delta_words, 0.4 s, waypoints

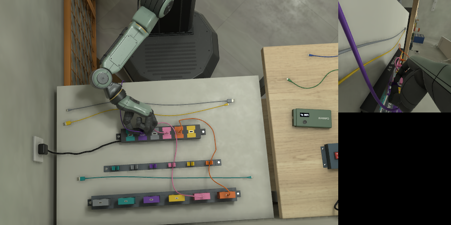R -96 1375 193, 7 51 -86, 100 1 9, 1, tips 22 42 129, 24 71 131, 8 54 75, -14 52 67. Base. Camera 2269, 0 98 20, 100 0 0

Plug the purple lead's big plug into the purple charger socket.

R left 1 down 2 tipaway 0 close 1t501506498i501493497m500500501r500499501 B500500500
